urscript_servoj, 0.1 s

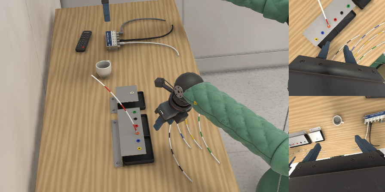R joints 100 36 -71 81 94 -116 48, 859 -218 299, 0 0 -100, 0 -100 0, 110. L joints 106 63 -98 122 93 -64 1, 710 238 111, 33 -34 -88, -83 -54 -11, 44. Torso joints 453. Camera 838 1412 1101, -5 -80 -60, -99 10 -5
servoj([1.7460, 0.6213, -1.2370, 1.4190, 1.6487, -2.0169, 0.8370]) # right
rq_move(0) # right
servoj([1.8562, 1.1077, -1.7024, 2.1245, 1.6208, -1.1234, 0.0178]) # left
rq_move(152) # left
set_torso([0.453])

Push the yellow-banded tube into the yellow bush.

servoj([1.7448, 0.6222, -1.2372, 1.4200, 1.6481, -2.0158, 0.8371]) # right
servoj([1.9118, 1.0543, -1.7353, 2.1247, 1.6668, -1.2811, -0.0030]) # left
set_torso([0.454])
